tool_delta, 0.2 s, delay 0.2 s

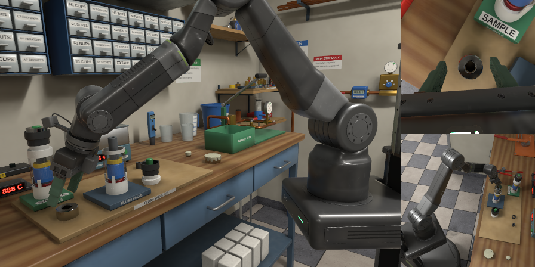R -325 250 597, -43 90 4, 8 0 100, 71. Base. Camera 321, -1 19 98, 100 3 0

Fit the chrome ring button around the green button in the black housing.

R498500504500500500500 B500500500
